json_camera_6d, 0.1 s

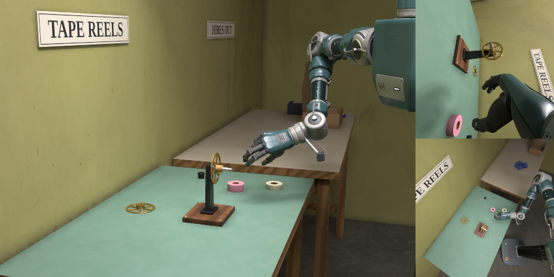R 156 76 1647, -59 57 57, -73 -8 -68, 68, tips 15 5 124, 24 88 125, 6 88 125, -10 40 66, -22 39 60. Base. Camera 541, 0 -98 -21
{"arm": {"position": [0.156, 0.076, 1.647], "rotation": [0.338, 0.816, -0.469, -0.733, -0.084, -0.675], "gripper": 0.068, "thumb": [0.015, 0.005, 0.124], "index": [0.024, 0.088, 0.125], "middle": [0.006, 0.088, 0.125], "ring": [-0.010, 0.040, 0.066], "little": [-0.022, 0.039, 0.060]}, "base": [0.000, 0.000, 0.000]}

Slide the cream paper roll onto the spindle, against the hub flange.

{"arm": {"position": [0.166, 0.074, 1.680], "rotation": [0.340, 0.728, -0.595, -0.810, -0.095, -0.578], "gripper": 0.068, "thumb": [0.015, 0.005, 0.124], "index": [0.024, 0.089, 0.125], "middle": [0.006, 0.088, 0.125], "ring": [-0.010, 0.041, 0.065], "little": [-0.022, 0.039, 0.060]}, "base": [0.000, 0.000, 0.000]}
